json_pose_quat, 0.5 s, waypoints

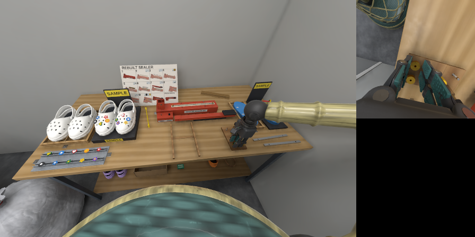R 527 -290 50, 0 0 -100, 98 18 0, 28. Base. Camera 131 5 609, 70 5 -71, 7 -100 0
{"arm": {"position": [0.527, -0.290, 0.050], "rotation": [0.000, -0.641, -0.768, 0.000], "gripper": 0.028}, "base": [0.000, 0.000, 0.000]}

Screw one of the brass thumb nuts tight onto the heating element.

{"arm": {"position": [0.526, -0.290, 0.035], "rotation": [0.000, -0.639, -0.769, 0.000], "gripper": 0.029}, "base": [0.000, 0.000, 0.001]}
